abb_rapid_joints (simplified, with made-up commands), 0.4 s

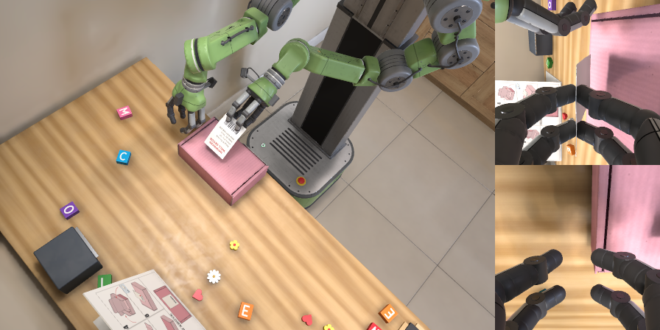R joints -7 7 60 39 36 -113 -47, 629 -140 122, 24 0 -97, -1 100 0, 24, tips 19 -20 146, 18 20 147, -18 20 147, -18 -19 147. L joints -43 -35 67 72 -23 -72 70, 538 -21 169, 87 1 -50, -50 -1 -87, 0, tips 18 3 145, 18 -7 145, -18 -5 146, -18 5 145. Torso joints 750. Base. Camera 1036 357 1140, -39 -24 -89, -71 70 13
T_ROB_R: MoveAbsJ [-6.8,7.0,60.0,39.1,35.5,-113.1,-46.8], v10, fine, tool0;
T_ROB_R: g_MoveTo 24.0;
T_ROB_R: Set_thumb [18.5,-20.2,146.5];
T_ROB_R: Set_index [18.4,19.8,146.5];
T_ROB_R: Set_middle [-18.4,19.6,146.8];
T_ROB_R: Set_ring [-18.4,-19.4,146.7];
T_ROB_L: MoveAbsJ [-42.7,-35.0,66.9,72.5,-23.0,-71.8,69.6], v10, fine, tool0;
T_ROB_L: g_MoveTo 0.0;
T_ROB_L: Set_thumb [18.5,3.4,144.7];
T_ROB_L: Set_index [18.4,-6.6,145.2];
T_ROB_L: Set_middle [-18.4,-5.4,146.1];
T_ROB_L: Set_ring [-18.4,4.5,144.8];
Set_torso [749.7];
Set_base [0.0,0.0,0.0];

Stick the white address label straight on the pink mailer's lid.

T_ROB_R: MoveAbsJ [-6.8,6.9,60.1,39.2,35.6,-113.1,-46.8], v10, fine, tool0;
T_ROB_R: g_MoveTo 24.5;
T_ROB_R: Set_thumb [18.5,-20.4,146.5];
T_ROB_R: Set_index [18.4,20.2,146.6];
T_ROB_R: Set_middle [-18.4,20.0,146.9];
T_ROB_R: Set_ring [-18.4,-19.7,146.8];
T_ROB_L: MoveAbsJ [-41.7,-33.3,66.0,70.9,-23.1,-70.4,68.9], v30, fine, tool0;
T_ROB_L: Set_thumb [18.5,-12.6,135.7];
T_ROB_L: Set_index [18.4,17.4,131.2];
T_ROB_L: Set_middle [-18.4,21.7,129.1];
T_ROB_L: Set_ring [-18.4,-13.3,134.8];
Set_base [0.1,0.0,0.0];
